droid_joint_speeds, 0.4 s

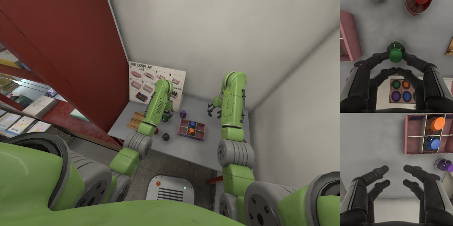R joints 3 -4 82 37 117 151 33, 534 -218 144, -1 0 -100, 14 99 0, 31, tips 18 -23 147, 18 23 147, -18 23 146, -18 -23 146. L joints -13 1 60 48 127 139 41, 538 96 66, 0 0 -100, 14 99 0, 22, tips 19 17 147, 18 -21 147, -18 -6 143, -18 7 143. Torso joints 691. Base. Camera 106 9 726, 56 8 -83, 13 -99 0

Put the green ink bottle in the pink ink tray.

[0.39, -0.11, -0.13, 0.15, 0.18, -0.22, -0.21, 0.76, 0.000, 0.000, 0.000, 0.000, 0.000, 0.000, 0.000, 0.003, 0.000, 0.000, 0.000, 0.000, -0.19, 0.02, 0.35, -0.17, -0.32, 0.42, -0.14, 0.94, 0.000, 0.000, 0.000, 0.000, 0.000, 0.000, 0.000, 0.000, 0.000, 0.000, 0.000, 0.000, -0.003, 0.000, 0.000, 0.000]
